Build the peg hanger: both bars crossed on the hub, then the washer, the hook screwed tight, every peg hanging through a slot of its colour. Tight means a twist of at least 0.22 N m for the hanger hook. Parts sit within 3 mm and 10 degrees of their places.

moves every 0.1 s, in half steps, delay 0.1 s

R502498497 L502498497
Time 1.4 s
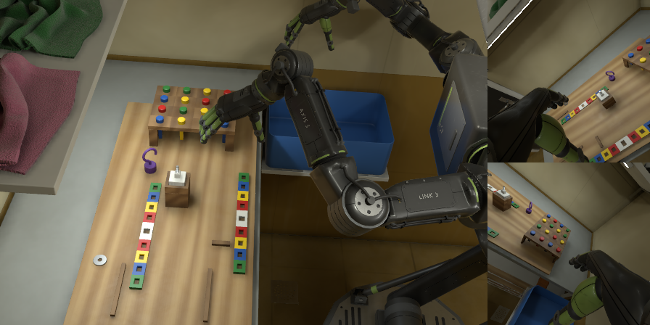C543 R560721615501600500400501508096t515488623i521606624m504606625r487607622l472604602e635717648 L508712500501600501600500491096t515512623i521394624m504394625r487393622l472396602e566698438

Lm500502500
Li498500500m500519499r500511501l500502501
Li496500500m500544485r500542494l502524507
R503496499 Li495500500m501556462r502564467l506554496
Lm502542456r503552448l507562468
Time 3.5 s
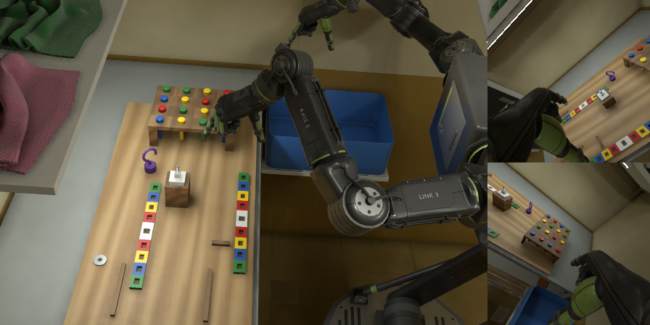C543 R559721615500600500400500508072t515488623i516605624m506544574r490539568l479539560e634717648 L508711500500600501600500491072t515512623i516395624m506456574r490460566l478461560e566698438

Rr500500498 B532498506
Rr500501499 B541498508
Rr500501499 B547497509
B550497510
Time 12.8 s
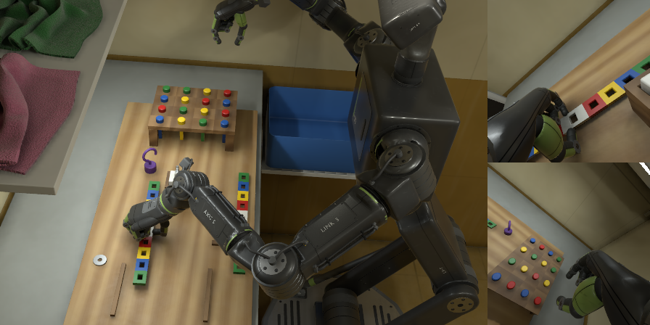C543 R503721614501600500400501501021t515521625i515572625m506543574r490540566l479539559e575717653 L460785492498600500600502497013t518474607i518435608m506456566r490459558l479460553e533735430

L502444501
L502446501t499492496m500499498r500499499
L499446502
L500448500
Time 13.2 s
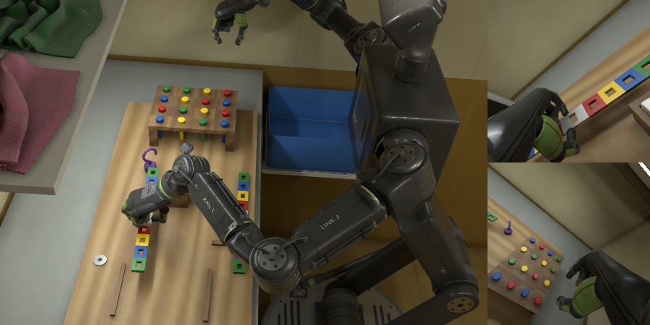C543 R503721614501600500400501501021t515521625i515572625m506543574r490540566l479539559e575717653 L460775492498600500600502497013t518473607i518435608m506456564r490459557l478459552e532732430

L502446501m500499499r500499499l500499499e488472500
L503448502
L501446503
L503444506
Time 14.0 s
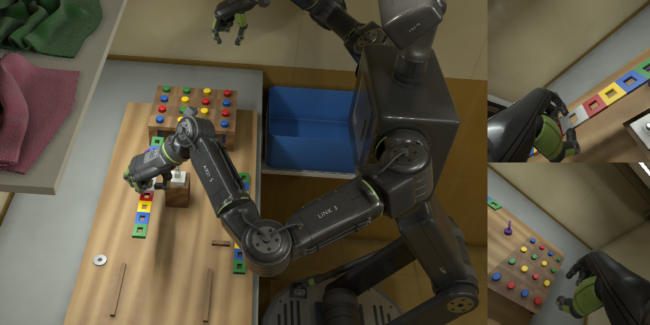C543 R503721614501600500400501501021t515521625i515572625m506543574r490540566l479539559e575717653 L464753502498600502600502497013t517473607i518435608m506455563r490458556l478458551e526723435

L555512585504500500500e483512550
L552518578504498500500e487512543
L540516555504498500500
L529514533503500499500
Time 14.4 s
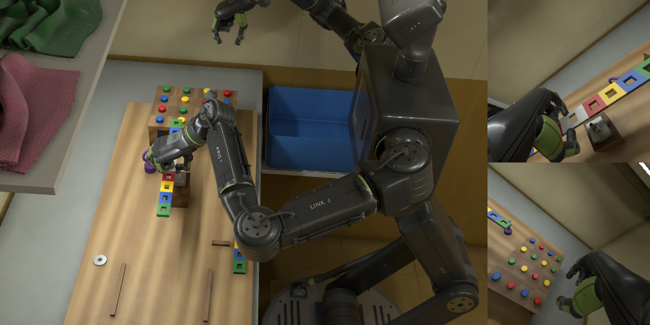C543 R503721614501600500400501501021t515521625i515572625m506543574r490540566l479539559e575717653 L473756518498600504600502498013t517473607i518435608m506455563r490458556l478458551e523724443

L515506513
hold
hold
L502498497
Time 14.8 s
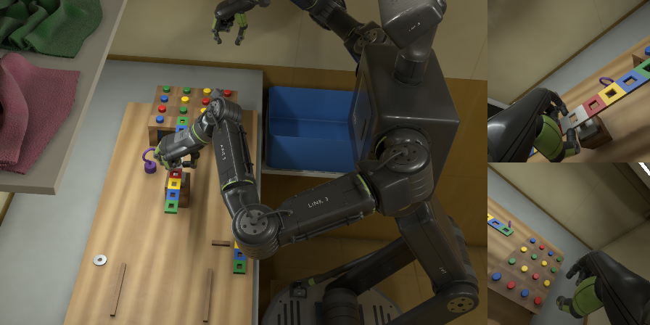C543 R503721614501600500400501501021t515521625i515572625m506543574r490540566l479539559e575717653 L476758521498600505600502498013t517473607i518435608m506455563r490458556l478458551e522726446

hold
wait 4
L504510500497502498500
L506520501493502496500
L504524500
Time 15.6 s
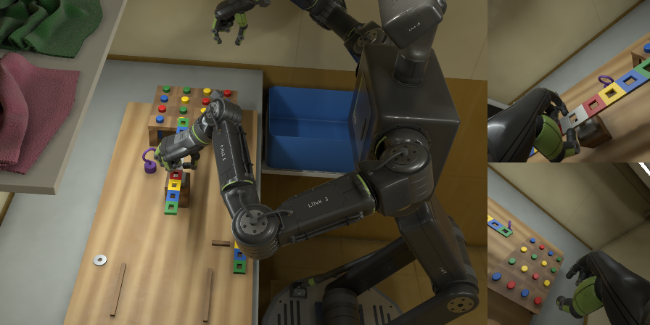C543 R503721614501600500400501501021t515521625i515572625m506543574r490540566l479539559e575717653 L476760521500600502600500497013t517473607i518435608m506455563r490458556l478458551e522727447

L502522497
L502514497
hold
hold
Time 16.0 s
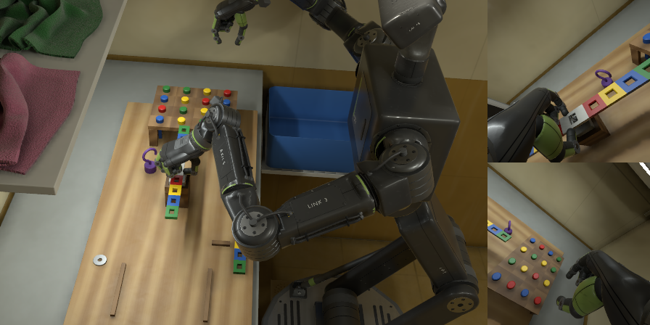C543 R503721614501600500400501501021t515521625i515572625m506543574r490540566l479539559e575717653 L476764521500600502600500497013t517473607i518435608m506455563r490458556l478458551e523729447

hold
hold
hold
L501496498
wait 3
L503500499
L503504499
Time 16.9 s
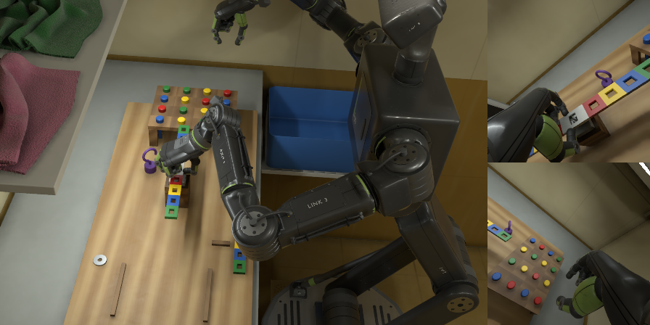C543 R503721614501600500400501501021t515521625i515572625m506543574r490540566l479539559e575717653 L476763521500600502600500497013t517473607i518435608m506455563r490458556l478458551e523729447

L501506498
L502508497i502510496r499499500
L504508498
L504508498
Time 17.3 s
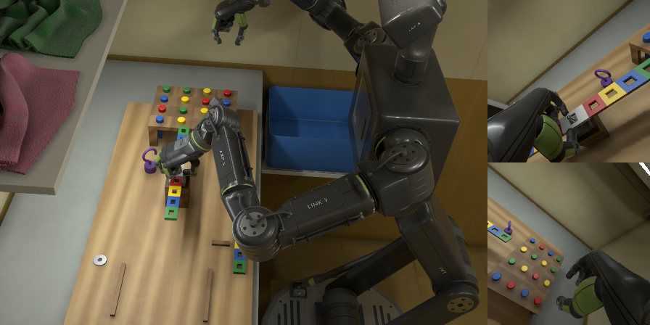C543 R503721614501600500400501501021t515521625i515572625m506543574r490540566l479539559e575717653 L476765521500600502600500497013t517473607i518435608m506455563r490457556l478458551e523730447

L501510498
L503496499
hold
hold
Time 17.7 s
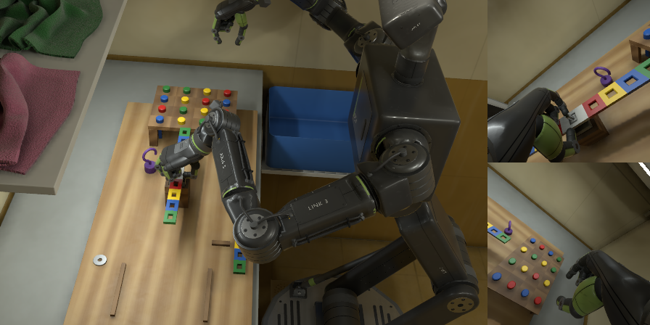C543 R503721614501600500400501501021t515521625i515572625m506543574r490540566l479539559e575717653 L476766521501600502600500497013t517473607i518434608m506455563r489457556l478458551e523730447

hold
hold
L502498497
hold
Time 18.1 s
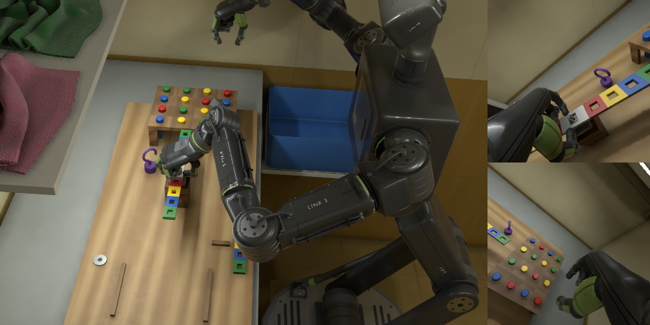C543 R503721614501600500400501501021t515521625i515572625m506543574r490540566l479539559e575717653 L476766521500600502600500497013t517473606i518434608m506455563r489457556l478458551e523730447

L501500498
L501504498
L503506499500502500500
L504508498
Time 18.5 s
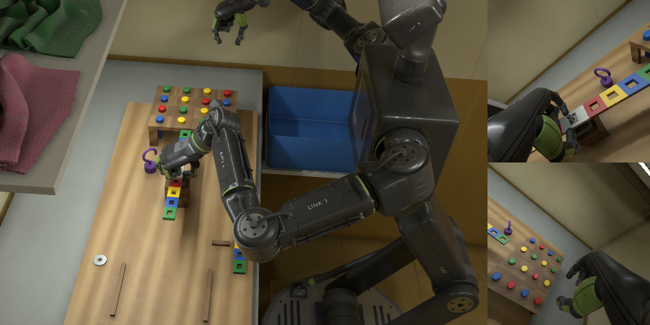C543 R503721614501600500400501501021t515521625i515572625m506543574r490540566l479539559e575717653 L476766521500600502600500497013t517473606i518434608m506455563r489457556l478458551e524730447

L502510497
L501510498
L501506498
L503502499
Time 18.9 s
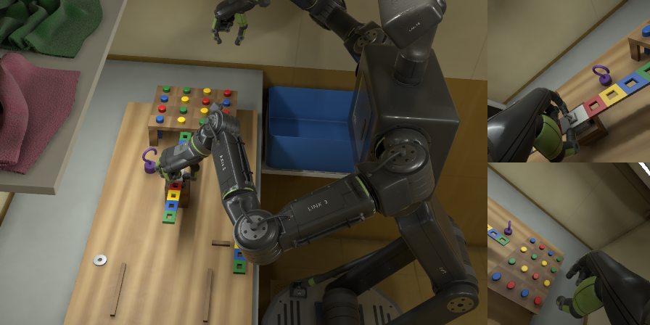C543 R503721614501600500400501501021t515521625i515572625m506543574r490540566l479539559e575717653 L476769521500600502600500496013t517473606i518434608m506455563r489457556l478458551e524731446

hold
hold
Lt500496498i500506498
L503498499t500499500i500501500
L503496499t500502500i500498500
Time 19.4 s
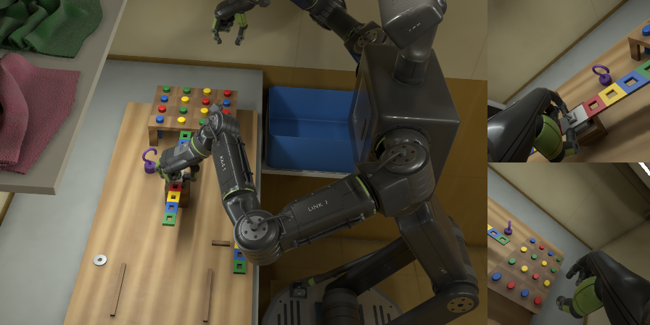C543 R503721614501600500400501501021t515521625i515572625m506543574r490540566l479539559e575717653 L476769521500600502600500496013t517473607i518434608m506455563r489457556l478458551e524731446

L502494497t499504500i500496500
L499480497t499508501i499491500m500501502r500501501l500501501
L499464495t500508500i499491499m500501505r500500503l501502504
L512450486t500504499i499495499m500500506r500502506l500501503
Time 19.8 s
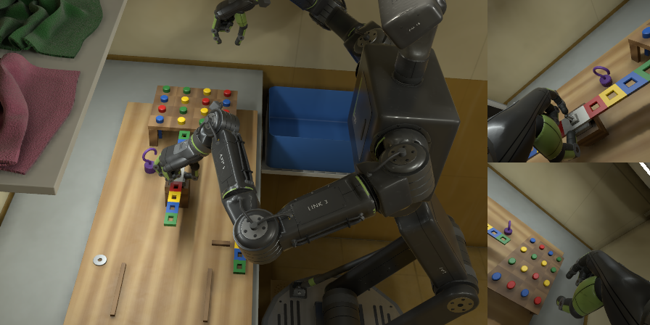C543 R503721614501600500400501501021t515521625i515572625m506543574r490540566l479539559e575717653 L476766521501600502600499496022t516479607i517428608m506455564r490458557l478458551e524731446

L532450477t500501499m500500506r500501504l501502505
L560484468m500500506r501503504l500500503
L583522464499498502500m500501505r500502503l500500503e522518457
L591546462r500501503l500500502e529528457
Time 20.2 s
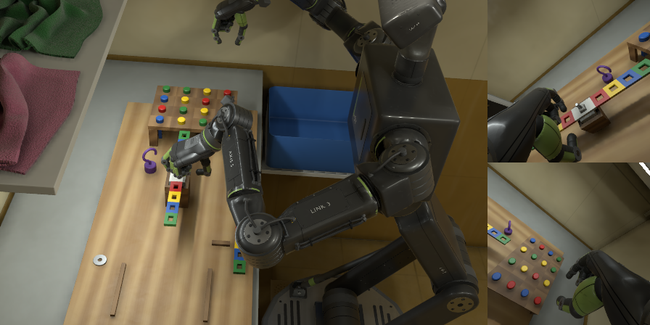C543 R503721614501600500400501501021t515521625i515572625m506543574r490540566l479539559e575717653 L487762515500600501600500497026t516481606i517425607m506456572r490460563l478460557e526730439

L590550459e535532455
L588550459499500502500m500500501r500500502e539534456
L587552460r500499502l501500501e539530460
L580554470
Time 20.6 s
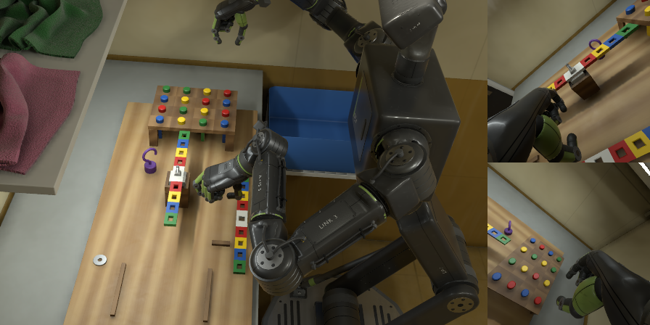C543 R503721614501600500400501501021t515521625i515572625m506543574r490540566l479539559e575717653 L507773507498600501600502497026t516481606i517425607m506456574r490460566l478460558e534737430

L568556479498498499500
L546546492l500501501
L525534501500500500500
L512518503
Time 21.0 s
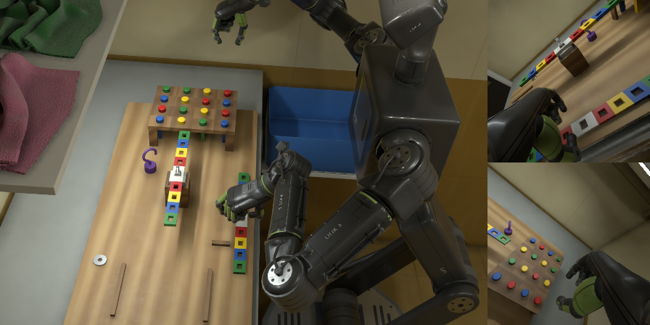C543 R504721614501600500400501501021t515521625i515572625m506543574r490540566l479539559e575717653 L517782505499600500600501498026t516481606i517425607m506456574r490460566l479461559e539742427

hold
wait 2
L501500498
L501506498
L501510498
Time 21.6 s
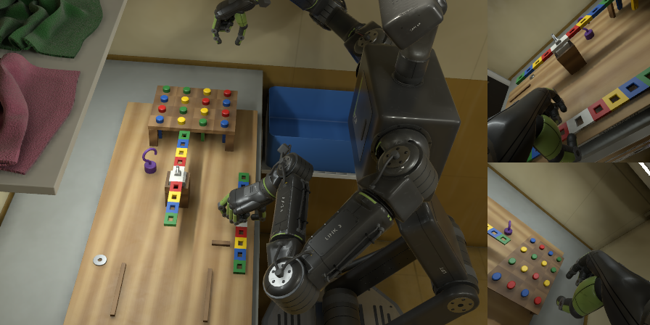C543 R503721614501600500400501501021t515521625i515572625m506543574r490540566l479539559e575717653 L518784505499600500600501498026t516481606i517425607m506456574r490460566l478461560e540744428

L502510497
L500510496499502502500
L499510497
L501508498
